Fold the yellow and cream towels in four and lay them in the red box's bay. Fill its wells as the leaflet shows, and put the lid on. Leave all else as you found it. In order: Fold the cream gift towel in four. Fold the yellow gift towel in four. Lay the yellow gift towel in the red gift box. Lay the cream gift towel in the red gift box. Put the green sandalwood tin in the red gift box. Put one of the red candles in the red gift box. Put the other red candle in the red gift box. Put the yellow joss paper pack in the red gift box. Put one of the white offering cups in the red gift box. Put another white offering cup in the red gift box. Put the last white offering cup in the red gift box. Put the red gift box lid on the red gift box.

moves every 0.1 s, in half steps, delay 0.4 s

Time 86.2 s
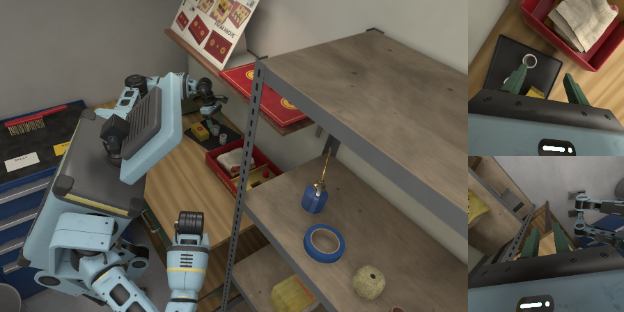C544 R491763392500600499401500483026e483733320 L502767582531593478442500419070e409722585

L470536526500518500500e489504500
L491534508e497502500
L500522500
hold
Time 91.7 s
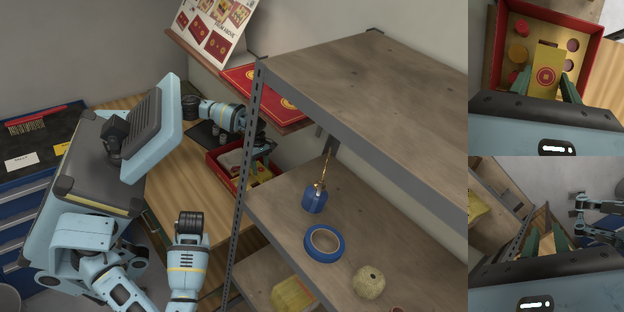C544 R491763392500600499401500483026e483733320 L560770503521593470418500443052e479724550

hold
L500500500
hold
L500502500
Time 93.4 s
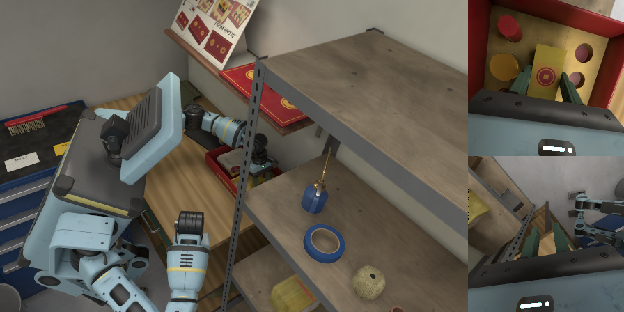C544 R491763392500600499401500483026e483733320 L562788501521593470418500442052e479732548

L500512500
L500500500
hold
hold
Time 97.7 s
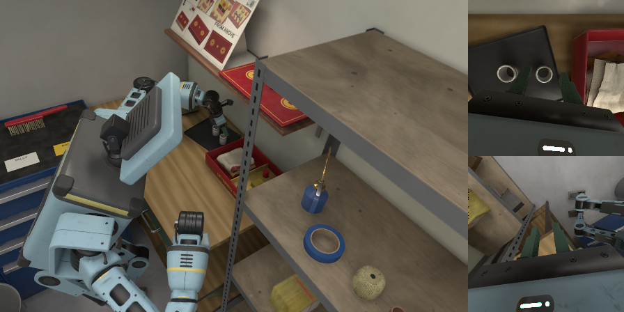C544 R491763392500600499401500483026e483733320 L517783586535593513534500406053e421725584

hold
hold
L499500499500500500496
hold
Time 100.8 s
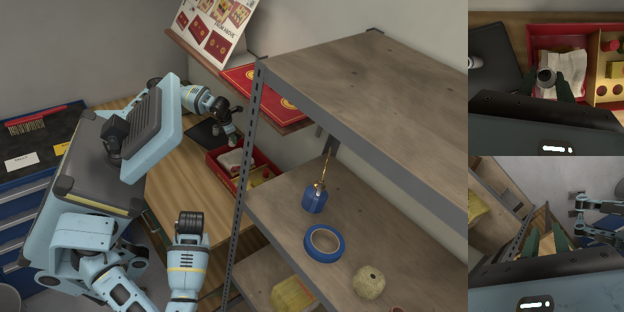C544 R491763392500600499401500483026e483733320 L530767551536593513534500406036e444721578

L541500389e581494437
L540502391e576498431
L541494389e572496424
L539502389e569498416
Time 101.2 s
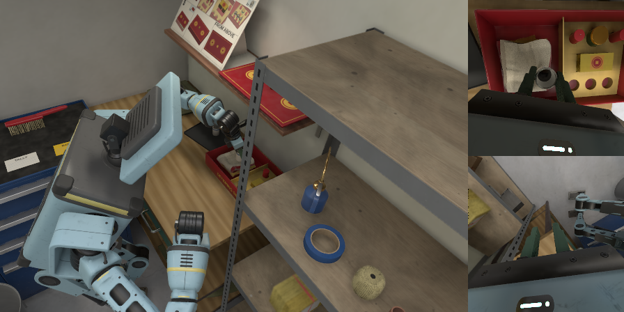C544 R491763392500600499401500483026e483733320 L539767527535593513534500406036e462720567

L538504392e563496410
L538510398
L532524409
L522544441
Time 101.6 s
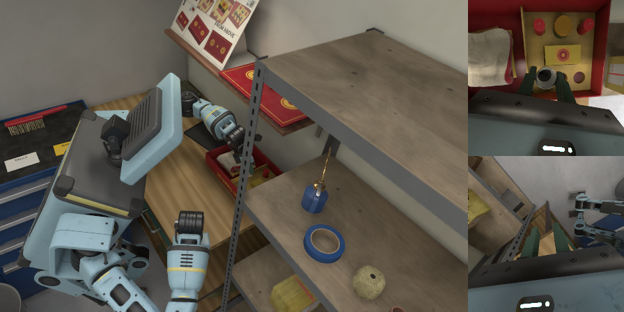C544 R491763392500600499401500483026e484734320 L549767499535593513534500406036e479719550

L509562472
L504560493
L500544500
L500522500
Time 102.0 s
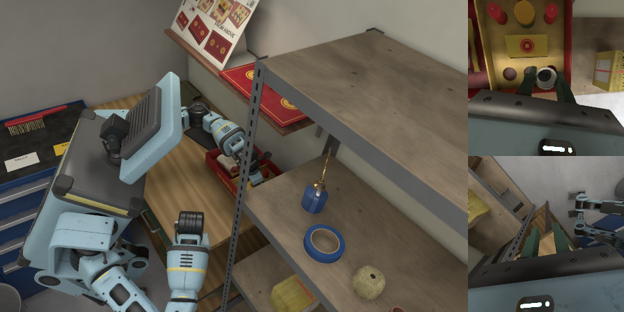C544 R491763392500600499401500483026e483733320 L555771481535593513534500406036e488722533

hold
hold
hold
L500502500
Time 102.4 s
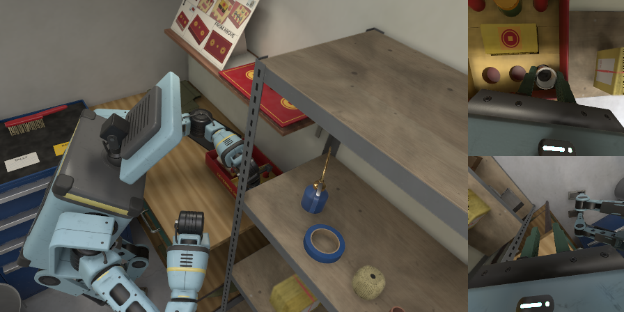C544 R491763392500600499401500483026e483733320 L556782479535593513534500406036e488727532

L500506503
L501510504
L503510503
L501512501
L499512501
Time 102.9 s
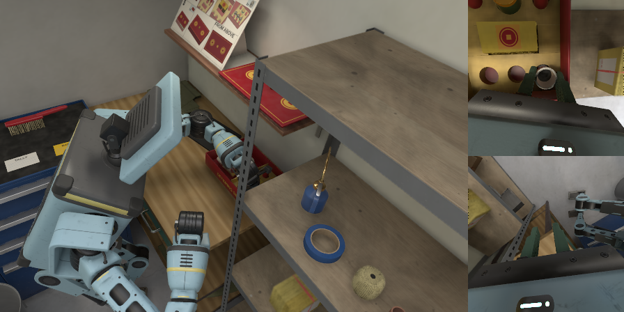C544 R491763392500600499401500483026e483733320 L556783479535593513534500406036e488727532

L499510501
L500510500
L500512500
L500512500
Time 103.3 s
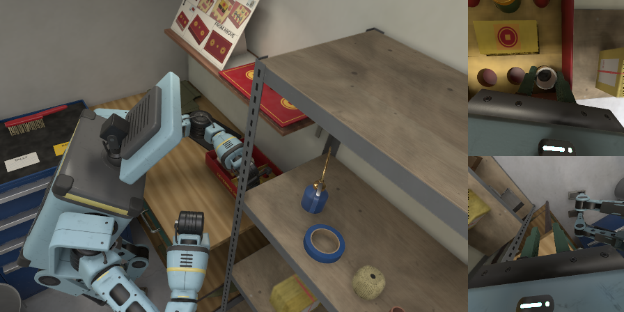C544 R491763392500600499401500483026e483733320 L557786480535593513534500406036e488728532

L500510500
L500510500
L500510500
L500512500
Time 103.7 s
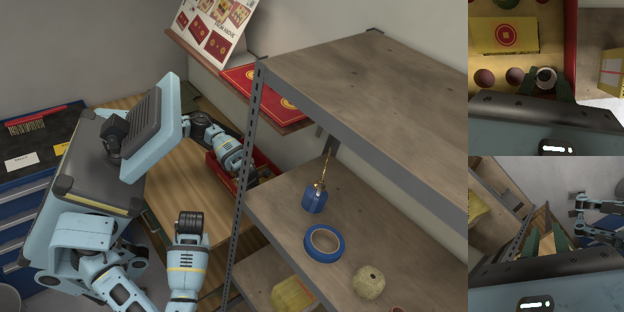C544 R491763392500600499401500483026e483733320 L557788480535593513534500406036e488730532

L500510500
L500500500
hold
hold
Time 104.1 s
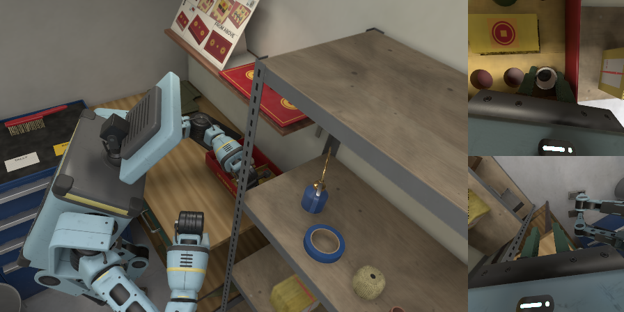C544 R491763392500600499401500483026e483733320 L556790480536592513534500406036e488731532

hold
hold
hold
L500500500500500500510
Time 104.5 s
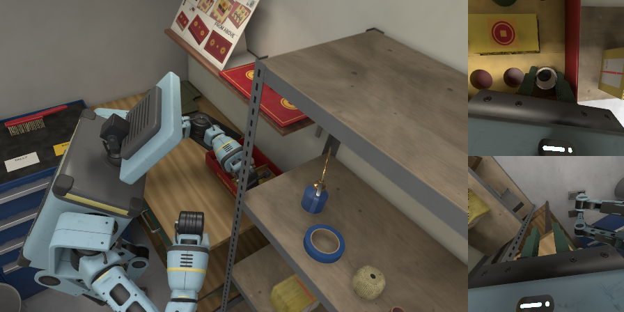C544 R491763392500600499401500483026e483733320 L556790480535593512534500406036e488731532

hold
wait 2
L500498500
L500478500
L501452501
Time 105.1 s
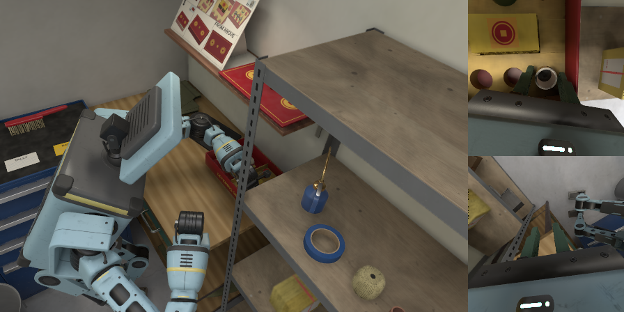C544 R491763392500600499401500483026e483733320 L556790480535593512534500406046e488731532

L500426503
L494410511501498501506
L482424545501496501500
L467450581500494500500
L456476605500494500500
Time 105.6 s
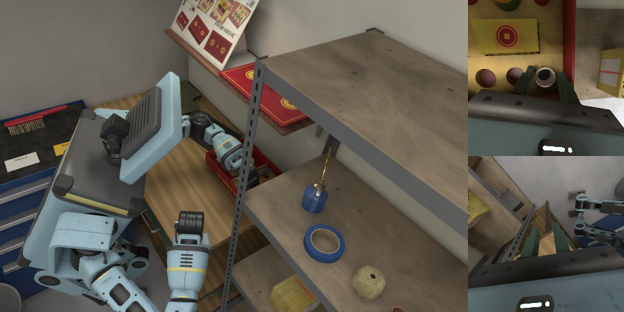C544 R491763392500600499401500483026e483733320 L557783480535593513534500406046e488726533

L453492613500494500500e439492590
L454500615500494500500
L453500613500492500500
L451502615501492501500
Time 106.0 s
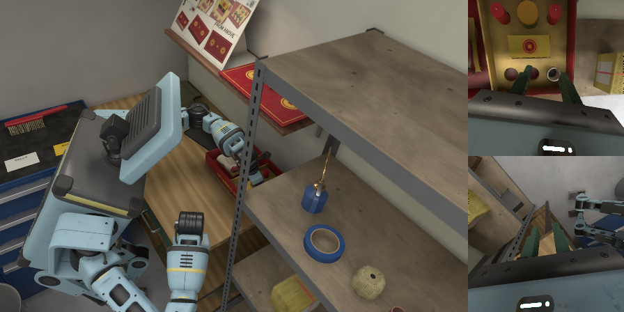C544 R491763392500600499401500483026e483733320 L550768496535593514538500407052e481721547

L454500615500492500500
L453500613500494500500
L451500615501494501500
L453498613501492501500
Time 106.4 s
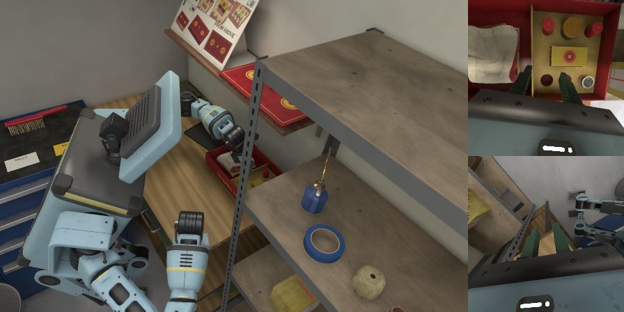C544 R491763392500600500401500483026e483733320 L541768518534593516542500409052e465721565

L454500615500492500500
L453500613500492500500
L453500613500494500500
L453498616500494500500
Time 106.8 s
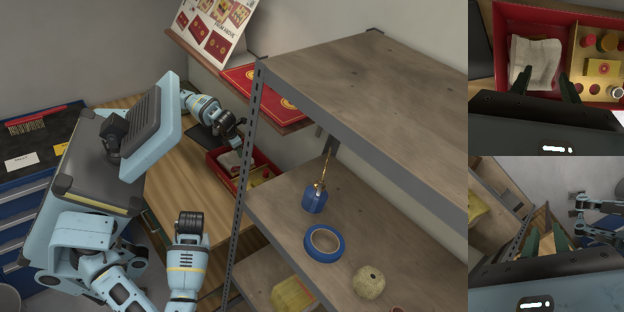C544 R491763392500600500401500483026e483733320 L530768543533593518547500412052e445722577

L453500616500492500500
L453500613500492500500
L454502609500492500500
L457512601501494501500
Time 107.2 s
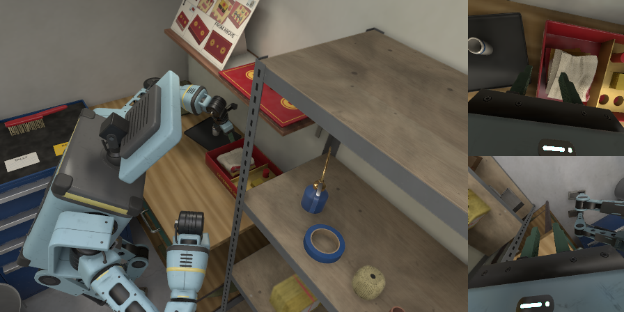C544 R491763392500600500401500483026e483733320 L519768568532593519551500414052e427722583

L465524588501494501500
L479534553
L492538518
L500526500
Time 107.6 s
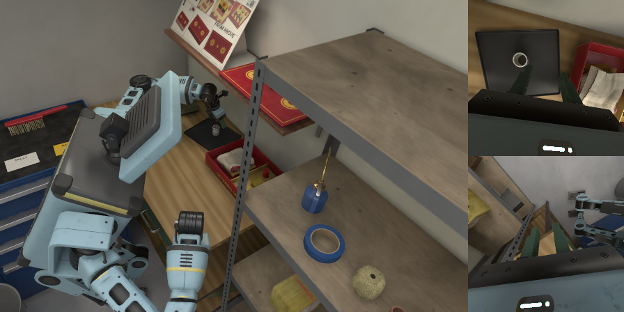C544 R491763392500600499401500483026e483733320 L508769596531593521556500417052e414721584

L501510499
hold
hold
L504516502499500499500
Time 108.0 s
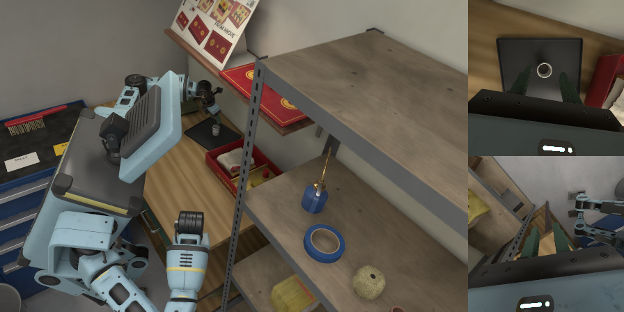C544 R491763392500600499401500483026e483733320 L505775603530593522558501418052e412722585

L508536503
L508550503
L504550502
L501544499
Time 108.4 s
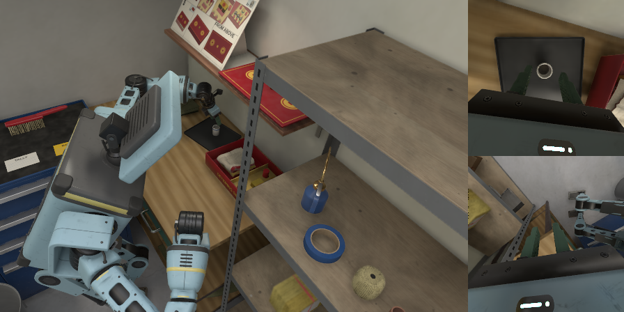C544 R491763392500600499401500483026e483733320 L506778603531593521558500418052e412722585

L501534499
L500518500
L499506501
hold
